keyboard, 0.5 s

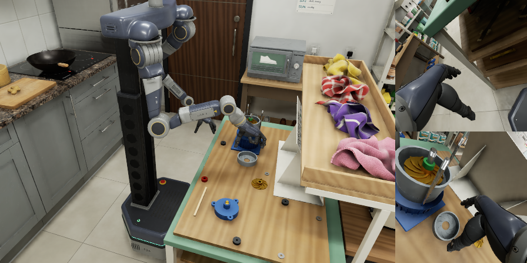R 247 749 1086, 0 100 -3, 100 0 5, 96, tips 15 -12 123, 24 106 124, 6 106 125, -10 40 66, -21 39 59. L 63 986 1572, 0 100 0, -100 0 1, 96, tips 15 12 123, 21 -106 124, 4 -106 125, -13 -107 122, -28 -104 102. Base. Camera 1655, 1 53 85, 100 -2 0

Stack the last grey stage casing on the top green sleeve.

R> a1 f36
